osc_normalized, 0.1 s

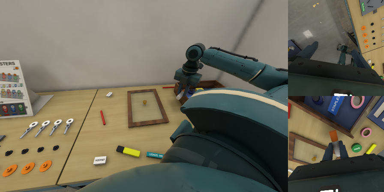R 236 -500 116, 1 1 -100, -100 -6 -1, 20. L 425 445 287, 0 0 -100, 22 -98 0, 110. Base. Head -45 39. Camera 90 -60 435, 55 -55 -64, -71 -71 0

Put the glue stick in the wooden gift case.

[-0.081, -0.166, 0.027, -0.001, 0.001, -0.162, 0.76, 0.000, 0.000, 0.000, 0.000, 0.000, 0.000, -1.00, 0.000, 0.000, 0.000, 0.000, 0.000]
